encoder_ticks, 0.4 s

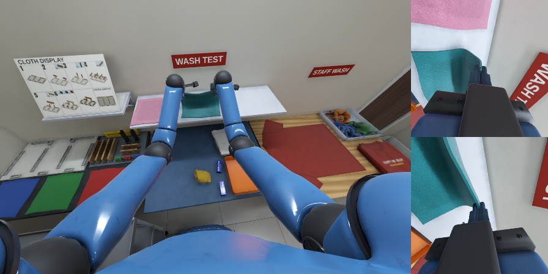R joints -7 51 69 -6 -76 -82, 833 -153 1278, 70 -3 -71, 71 -3 70, 3. L joints -14 53 65 -8 -74 100, 828 56 1276, 70 -4 -71, 71 -4 70, 6. Torso joints 842. Base. Head -6 52. Camera 105 -8 1761, 61 -7 -79, -11 -99 0
1974,2634,2829,1977,1186,1112,3,1886,2653,2788,1957,1204,3189,6,842,0,0,2048,1979,2639

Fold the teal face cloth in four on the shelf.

1972,2605,2854,1972,1210,1114,0,1884,2625,2813,1952,1227,3192,0,842,0,0,2048,1980,2640
